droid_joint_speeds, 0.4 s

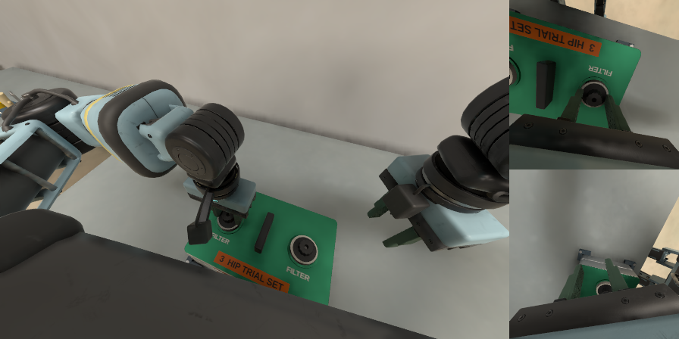R joints 118 45 -72 133 -77 103 -20, 352 -170 1001, 0 0 -100, -94 -34 0, 40. L joints 113 34 -79 135 93 -99 -86, 330 113 941, 0 0 -100, 12 99 0, 40. Torso joints 390. Base. Camera 194 19 1288, 61 15 -78, 25 -97 0

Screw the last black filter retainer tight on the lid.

[0.00, 0.00, 0.00, 0.00, 0.00, 0.00, 0.00, 0.63, 0.11, 0.01, 0.12, -0.01, 0.20, -0.06, 0.05, 0.60, 0.000, 0.000, 0.000, 0.000]
